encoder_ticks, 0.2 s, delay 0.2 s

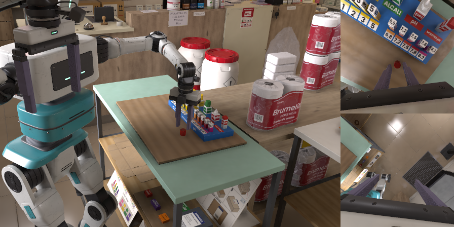R joints -20 142 43 74 -44 110 -158, 410 -332 457, 0 0 -100, 0 -100 0, 128. L joints 88 70 -97 108 -93 83 131, 419 354 61, 0 0 -100, 100 4 0, 40. Torso joints 342. Base. Camera 986 -836 788, -42 79 -45, 87 49 3
1825,3661,2538,2894,1544,3303,250,128,3053,2841,949,3282,989,2990,3543,40,342,0,0,2048

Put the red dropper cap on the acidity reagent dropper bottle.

1824,3662,2539,2892,1544,3303,249,128,3035,2839,944,3280,978,2970,3545,40,342,0,0,2048
